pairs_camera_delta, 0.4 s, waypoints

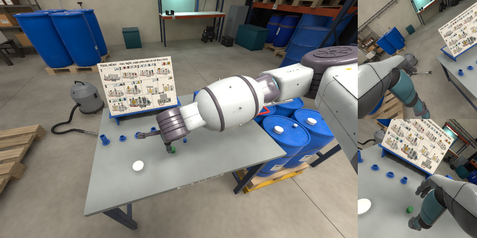R -48 100 622, 1 72 69, -10 -69 72, 79, tips 21 9 153, 34 108 155, 9 108 154. L -649 -31 340, 0 72 70, 25 67 -69, 119, tips 21 14 152, 30 -130 154, 6 -130 154. Base. Head -14 44. Camera 647, 0 -72 -69

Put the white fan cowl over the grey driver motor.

R: position x=-135 y=+92 z=+11 rotation rx=-0.1 ry=-7.0 rz=-6.2 grip=+1 thumb thumb_x=+0 thumb_y=+0 thumb_z=+0 index index_x=+0 index_y=+0 index_z=+0 middle middle_x=+0 middle_y=+0 middle_z=+0 | L: position x=+0 y=+0 z=+0 rotation rx=+0.1 ry=+0.1 rz=+0.0 thumb thumb_x=+0 thumb_y=+0 thumb_z=+0 | base forward=+0 left=+0 turn_left=+0.0
